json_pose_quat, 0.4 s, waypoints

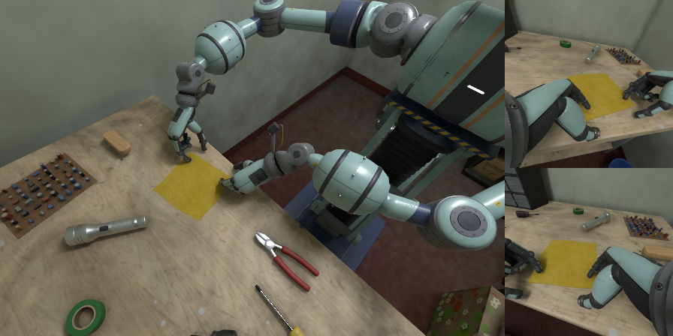R 540 -452 17, -8 47 -88, 99 -1 -10, 26, tips 15 18 125, 16 74 125, 6 44 74, -10 40 66. L 515 -327 16, -4 -68 -73, -99 -7 12, 26, tips 15 -18 124, 16 -75 125, 6 -43 74, -10 -41 66. Camera 761 -71 583, -45 -33 -83, -69 71 9
{"right": {"position": [0.540, -0.452, 0.017], "rotation": [0.205, -0.699, -0.672, -0.137], "gripper": 0.026, "thumb": [0.015, 0.018, 0.125], "index": [0.016, 0.074, 0.125], "middle": [0.006, 0.044, 0.074], "ring": [-0.010, 0.040, 0.066]}, "left": {"position": [0.515, -0.327, 0.016], "rotation": [0.290, 0.695, -0.617, 0.228], "gripper": 0.026, "thumb": [0.015, -0.018, 0.124], "index": [0.016, -0.075, 0.125], "middle": [0.006, -0.043, 0.074], "ring": [-0.010, -0.041, 0.066]}}

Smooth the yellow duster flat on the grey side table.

{"right": {"position": [0.522, -0.448, 0.012], "rotation": [0.208, -0.699, -0.671, -0.132], "gripper": 0.027, "index": [0.015, 0.077, 0.125]}, "left": {"position": [0.502, -0.320, 0.014], "rotation": [0.291, 0.697, -0.616, 0.223], "gripper": 0.027, "index": [0.014, -0.075, 0.125], "ring": [-0.010, -0.040, 0.066]}}
